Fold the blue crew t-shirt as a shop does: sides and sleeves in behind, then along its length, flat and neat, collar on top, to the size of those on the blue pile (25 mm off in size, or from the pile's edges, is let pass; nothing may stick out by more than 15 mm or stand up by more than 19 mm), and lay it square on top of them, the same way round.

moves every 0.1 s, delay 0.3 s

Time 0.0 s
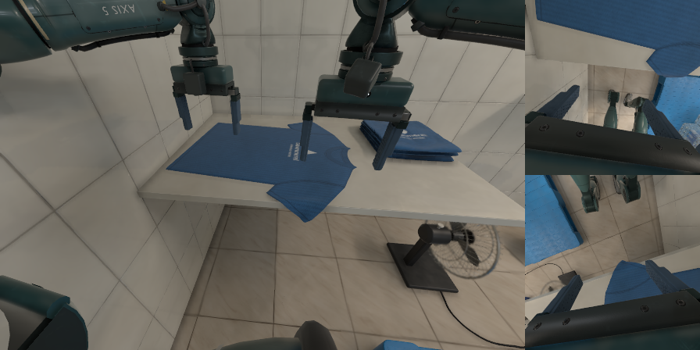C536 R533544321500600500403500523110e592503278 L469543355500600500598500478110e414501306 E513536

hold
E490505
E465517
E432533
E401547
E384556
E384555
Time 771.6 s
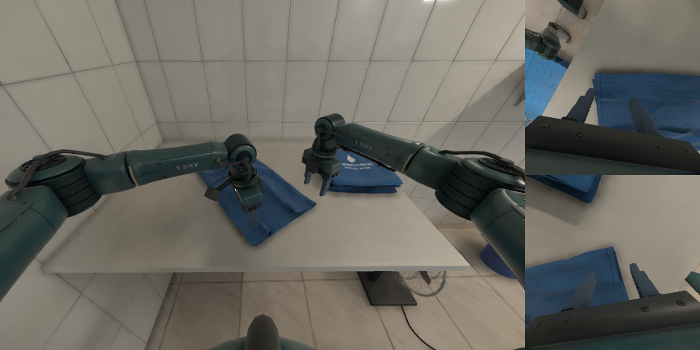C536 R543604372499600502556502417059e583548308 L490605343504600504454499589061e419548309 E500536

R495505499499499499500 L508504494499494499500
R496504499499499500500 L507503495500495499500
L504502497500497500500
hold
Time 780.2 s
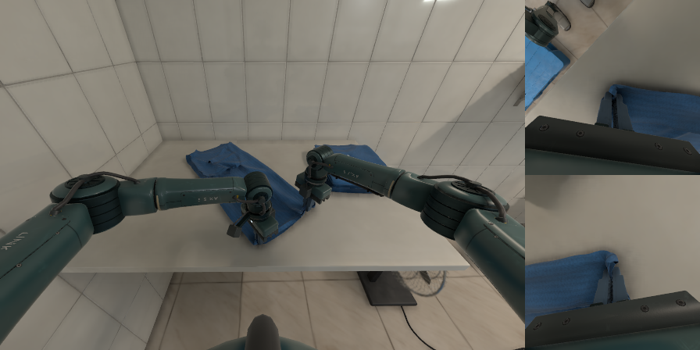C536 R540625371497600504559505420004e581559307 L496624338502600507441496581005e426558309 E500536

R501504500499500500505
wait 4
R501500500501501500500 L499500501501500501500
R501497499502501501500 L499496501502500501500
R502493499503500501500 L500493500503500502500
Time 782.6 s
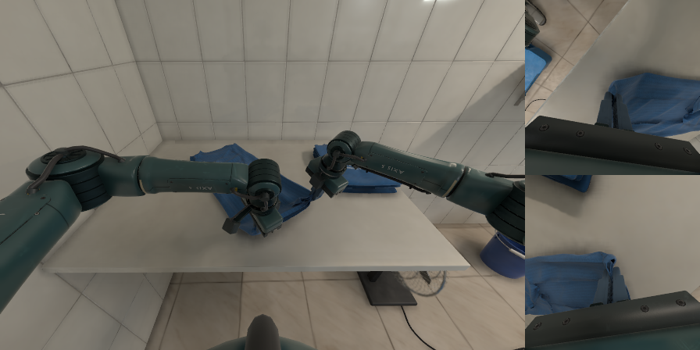C536 R542604364488596525552527419004e601552298 L495604335493596528448473581005e425545310 E500536

R501493495502501501500 L500494496501501501500
L500497498501501500500
hold
hold
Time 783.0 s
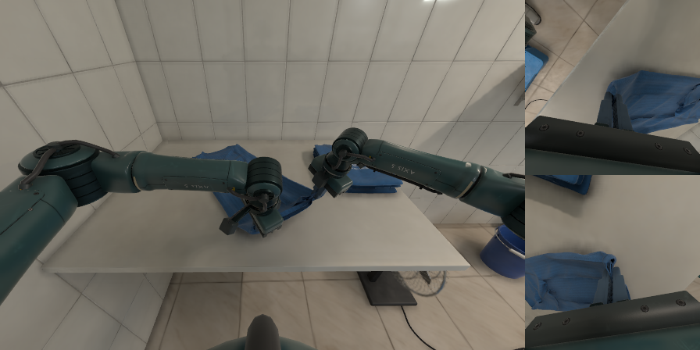C536 R542601361487595528550530419004e604551296 L495601333492595531450469581005e425543310 E500536

hold
hold
hold
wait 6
R500497497501501500500 L500498498
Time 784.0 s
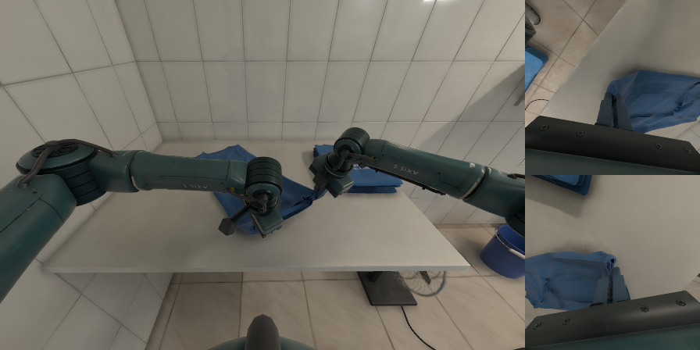C536 R542601361487595528550531419004e604551296 L495600333493595532450469581005e425543310 E500536

R500495493501502501500 L499495495501501501500
R501493491502502501500 L498493494502502501500
R501493490502502501500 L498493493502502501500
R500492489502502501500 L498493492502502501500
R500492489501502501500 L498492492502502501500
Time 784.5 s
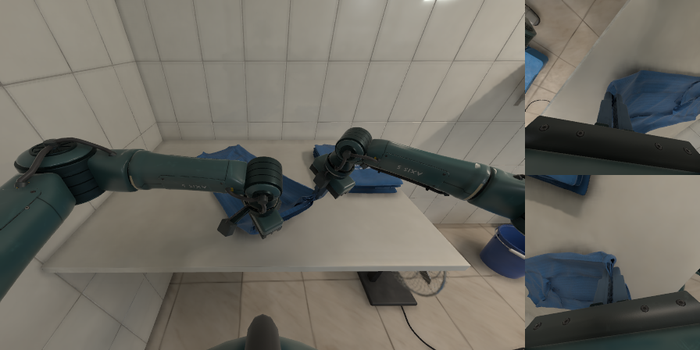C536 R542599359487595530548532419004e606550294 L495599331492594533451468581005e424541310 E500536

R500491488501503501500 L498491492502503501500
R500490487502503500500 L498490491501503501500
R500490486502503500500 L498490491501503501500
R500490486502503501500 L498489491502503500500
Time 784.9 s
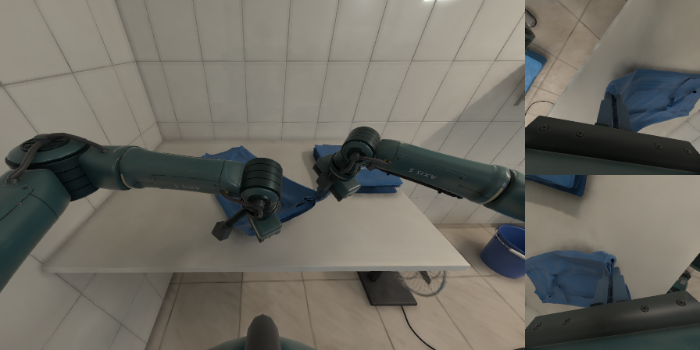C536 R542595354487594533545535418004e609549292 L494595328492593536455464582005e423539310 E500536

R500489486 L498489491502503500500
R500488486501502500500 L498489490
R500488486501503500500 L497489490501502501500
R499489486501503500500e503492497 L497488490501503500500
